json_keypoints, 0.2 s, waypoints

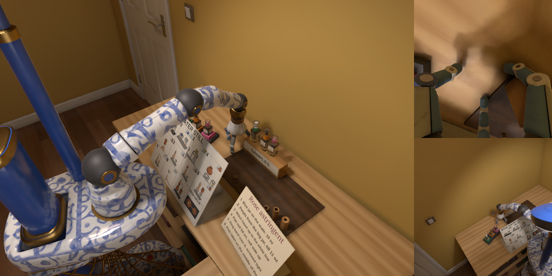R 607 285 17, -1 4 -100, 35 -93 -4, 87, tips 0 -51 146, 44 25 147, -45 29 147. Base. Camera 217 -645 978, 19 71 -68, 96 -29 -4
{"arm": {"points": [607.9, 281.0, 136.4, 588.0, 335.4, 18.5, 625.8, 235.4, 14.6], "thumb": [0.0, -50.7, 146.5], "index": [43.7, 25.4, 146.6], "middle": [-44.7, 28.9, 146.7]}, "base": [0.0, 0.0, 0.000]}

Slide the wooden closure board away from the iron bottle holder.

{"arm": {"points": [609.8, 273.9, 136.7, 590.4, 327.6, 18.8, 627.7, 229.2, 14.9], "thumb": [0.0, -50.8, 146.1], "index": [43.2, 25.9, 146.6], "middle": [-43.7, 25.8, 146.7]}, "base": [0.0, 0.2, 0.001]}
